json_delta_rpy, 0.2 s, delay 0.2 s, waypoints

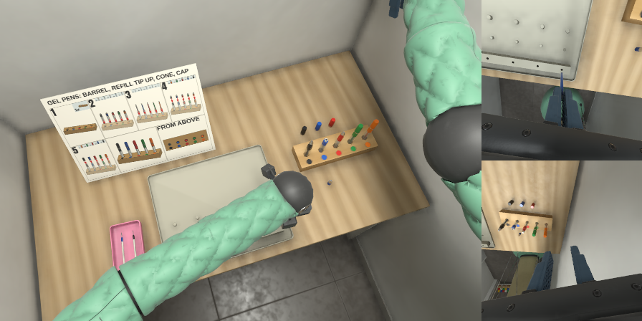R 993 -383 414, -30 -8 -95, 28 -96 0, 30. L 679 54 187, 0 0 -100, -17 -99 0, 4. Base. Camera 534 220 1068, 34 -14 -93, -38 -92 0

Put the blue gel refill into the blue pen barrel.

{"right": {"position": {"x": -0.2, "y": -0.6, "z": 0.3}, "rotation": {"roll": 0.1, "pitch": 0.0, "yaw": 0.0}}, "left": {"position": {"x": 34.9, "y": -46.8, "z": 28.8}, "rotation": {"roll": 0.0, "pitch": -0.4, "yaw": 6.8}, "grip": 0.00}, "base": {"forward": 0.0, "left": -0.6, "turn_left": 0.0}}
